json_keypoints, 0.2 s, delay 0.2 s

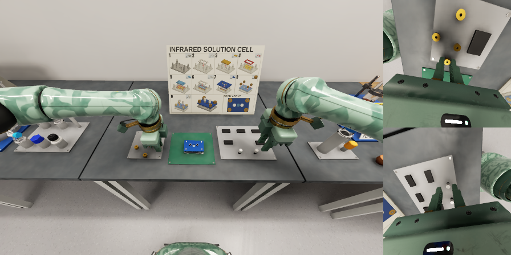R 460 -251 68, 1 0 -100, -100 0 -1, 24. L 475 129 26, 1 -1 -100, 100 -1 1, 14. Base. Head 1 49. Camera 192 1 461, 66 1 -75, 1 -100 0
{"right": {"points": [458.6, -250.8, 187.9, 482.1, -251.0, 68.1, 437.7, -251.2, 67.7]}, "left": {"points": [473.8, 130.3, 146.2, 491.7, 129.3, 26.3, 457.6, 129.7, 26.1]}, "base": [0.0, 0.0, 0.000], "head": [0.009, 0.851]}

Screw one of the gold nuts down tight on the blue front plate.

{"right": {"points": [458.7, -250.8, 187.8, 482.1, -251.0, 68.1, 437.7, -251.2, 67.6]}, "left": {"points": [477.0, 115.7, 174.5, 491.5, 117.8, 54.5, 462.3, 112.1, 54.5]}, "base": [0.2, 0.2, 0.000]}
